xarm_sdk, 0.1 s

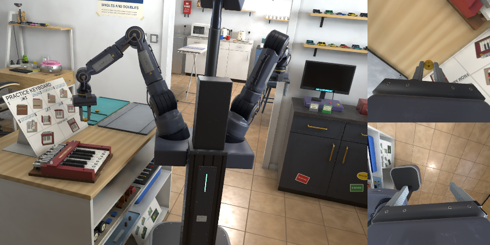R 286 -426 1108, 0 0 -100, 0 -100 0, 110. L 122 593 960, 1 0 -100, -39 92 0, 24. Base. Camera -1402 216 1544, 93 -8 -35, -5 -100 8
right.set_servo_cartesian([285.7, -425.9, 1108.1, -179.9, 0.1, 0.0])
right.set_gripper_position(850)
left.set_servo_cartesian([121.9, 592.9, 960.4, -179.9, 0.4, -156.8])
left.set_gripper_position(189)
base.move(0.0, 0.0, 0.0)

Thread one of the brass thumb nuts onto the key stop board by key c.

right.set_servo_cartesian([285.9, -426.0, 1108.1, -180.0, 0.1, 0.0])
left.set_servo_cartesian([62.3, 599.7, 961.5, -180.1, 0.2, -150.1])
left.set_gripper_position(2)
base.move(-0.2, 0.0, 0.0)
